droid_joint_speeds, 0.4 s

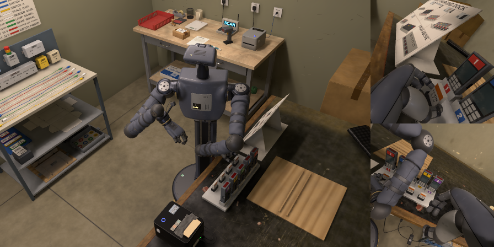R joints 50 34 -27 132 81 -97 18, 378 -81 1147, -11 12 -99, 50 87 5, 26, tips 15 26 124, 24 67 125, 6 67 125, -10 40 66, -21 39 59. L joints 75 1 -138 105 102 -110 -68, 263 227 909, 42 83 -37, 89 -45 0, 23, tips 14 -20 124, 15 -71 126, 6 -45 63, -10 -43 56, -22 -41 51. Torso joints 771. Base. Camera 1592 205 2362, -74 -16 -66, -17 98 -4

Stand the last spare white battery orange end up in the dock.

[0.00, 0.00, 0.00, 0.00, 0.00, 0.00, 0.00, 0.73, 0.000, 0.000, 0.000, 0.000, 0.000, 0.000, 0.000, 0.000, 0.000, 0.000, 0.000, 0.000, 0.000, 0.000, 0.000, 0.04, -0.03, 0.07, 0.07, 0.09, -0.04, 0.08, 0.67, 0.003, 0.016, 0.000, 0.000, -0.021, 0.000, 0.000, 0.001, 0.020, 0.000, 0.005, 0.011, 0.001, 0.005, 0.012, 0.000, 0.000, 0.000, 0.000]
